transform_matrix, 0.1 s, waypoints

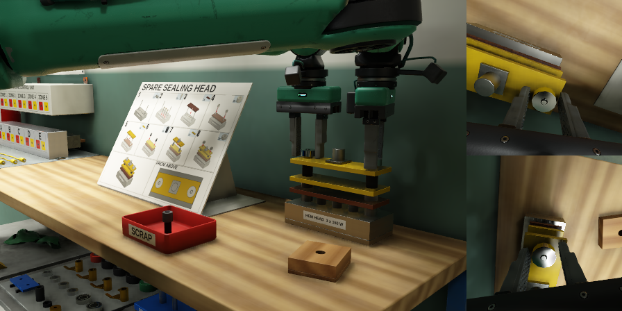R 739 -156 139, -1 0 -100, -84 -54 1, 38. L 709 -22 139, 1 1 -100, -38 92 0, 38. Base. Camera 131 -698 278, 51 84 -17, 85 -52 -1
right matrix: 0.536 -0.844 -0.006 0.739 -0.844 -0.536 -0.004 -0.156 0.000 0.007 -1.000 0.139; gripper: 0.038
left matrix: -0.925 -0.381 0.014 0.709 -0.381 0.925 0.005 -0.022 -0.015 0.000 -1.000 0.139; gripper: 0.038
base: 0.000 0.000 0.000

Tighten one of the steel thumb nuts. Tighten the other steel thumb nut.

right matrix: 0.740 -0.673 -0.004 0.739 -0.673 -0.740 -0.002 -0.156 -0.002 0.005 -1.000 0.139; gripper: 0.000
left matrix: -0.795 -0.606 0.013 0.708 -0.606 0.795 0.011 -0.023 -0.017 0.001 -1.000 0.139; gripper: 0.000
